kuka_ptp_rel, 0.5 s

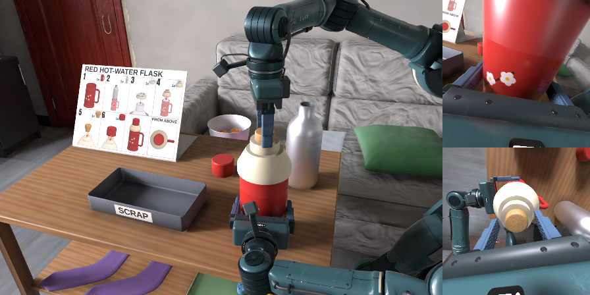R joints 114 9 -105 66 -64 90 -126, 527 -29 277, -1 0 -100, 0 -100 0, 68. L joints 51 14 -55 47 137 -75 79, 525 -31 90, -18 -98 -6, -98 18 -1, 105. Torso joints 341. Base. Camera 620 603 596, -1 -88 -48, -100 3 -4

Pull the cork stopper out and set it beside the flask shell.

R: GRIP(1.0)
L: GRIP(95.3)
